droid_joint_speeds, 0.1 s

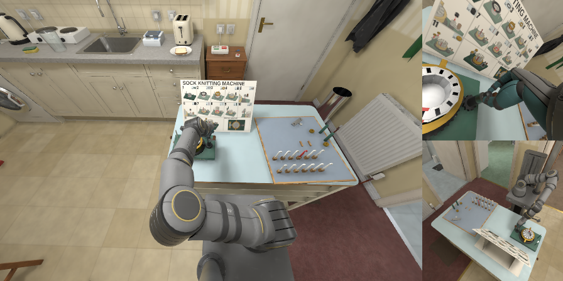R joints -100 58 -81 113 36 39 40, 455 182 120, 1 -2 -100, 86 -50 2, 4, tips 13 28 104, 14 51 105, 5 38 53. Torso joints 535. Base. Camera 12 161 697, 59 1 -81, 2 -100 0

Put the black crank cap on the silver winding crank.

[0.02, 0.02, 0.05, 0.02, 0.03, -0.05, 0.00, 1.00, 0.000, 0.000, 0.000, 0.000, 0.000, 0.000, 0.000, 0.000, 0.000, 0.000, 0.000, 0.000, 0.00]
